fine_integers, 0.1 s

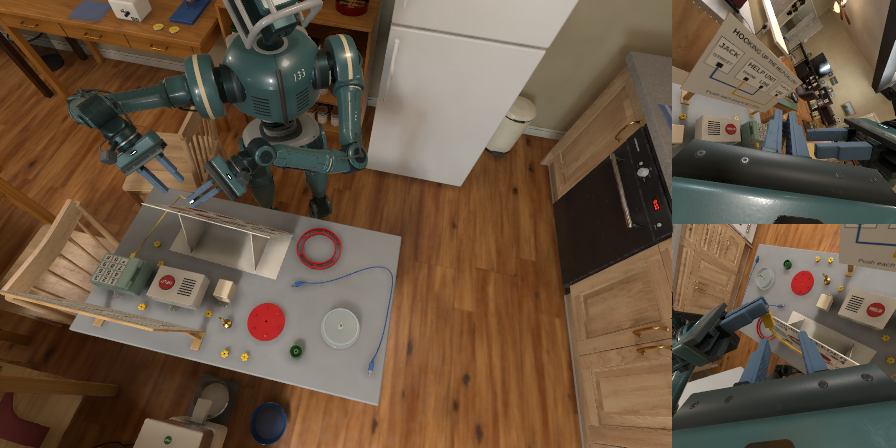R 371 -334 453, 45 41 -79, 15 -91 -38, 40. L 431 -287 442, 34 -91 -23, -64 -40 66, 7. Base. Camera 955 -97 1151, -45 17 -88, 28 96 4
37094,-33400,45314,-26317,-738,-6843,3987,43106,-28692,44165,18259,-4443,8337,687,0,0,0

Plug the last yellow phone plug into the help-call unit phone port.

37843,-32022,46306,-26188,-818,-6854,3987,43077,-28714,44176,18260,-4451,8332,0,6,-7,3
